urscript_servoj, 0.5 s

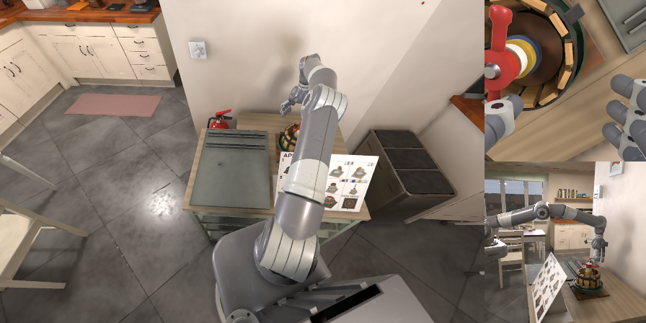R joints 42 65 19 44 -43 87 -82, 676 -430 204, 0 1 -100, 88 47 0, 92, tips 0 -58 176, 30 56 178, 0 57 178, -30 56 178. Torso joints 829. Base. Camera 9 131 908, 55 -20 -81, -34 -94 0
servoj([0.7307, 1.1407, 0.3247, 0.7667, -0.7449, 1.5113, -1.4314])
rq_move(102)
set_thumb([0.000, -0.058, 0.176])
set_index([0.030, 0.056, 0.178])
set_middle([0.000, 0.057, 0.178])
set_ring([-0.030, 0.056, 0.178])
set_torso([0.829])
set_base([0.000, 0.000, 0.0000])

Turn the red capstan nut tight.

servoj([0.9071, 0.9437, 0.4567, 1.2079, -0.7728, 1.2696, -1.7497])
rq_move(101)
set_thumb([0.000, -0.059, 0.176])
set_base([0.000, 0.000, 0.0003])
